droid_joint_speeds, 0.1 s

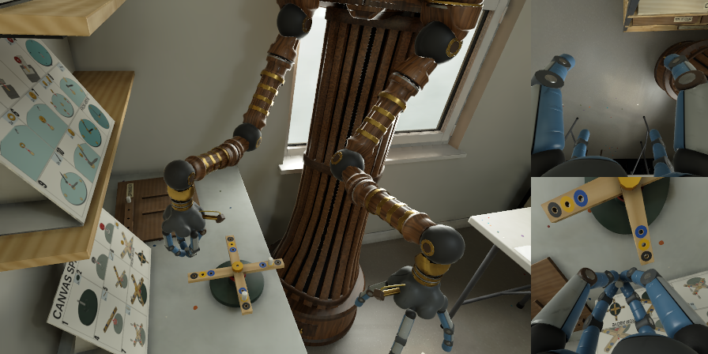R joints 13 26 -21 80 9 -104 26, 717 -227 124, 0 -1 -100, 95 -31 0, 11, tips 0 -16 179, 15 0 179, 0 15 179, -16 -1 179. L joints -38 35 80 98 -35 -102 41, 603 407 138, 0 0 -100, 0 -100 0, 195, tips 0 110 179, 110 0 179, 0 -110 179, -110 0 179. Torso joints 555. Base. Camera 1212 302 869, -74 -40 -55, -51 85 7

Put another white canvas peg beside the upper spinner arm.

[-0.30, 0.13, -0.02, -0.19, 0.05, 0.07, 0.29, 1.00, 0.000, 0.000, 0.000, 0.000, 0.000, 0.000, 0.000, 0.000, 0.000, 0.000, 0.000, 0.000, 0.00, 0.00, 0.00, 0.00, 0.00, 0.00, 0.00, 0.00, 0.000, 0.000, 0.000, 0.000, 0.000, 0.000, 0.000, 0.000, 0.000, 0.000, 0.000, 0.000, 0.000, 0.000, 0.000, 0.00]
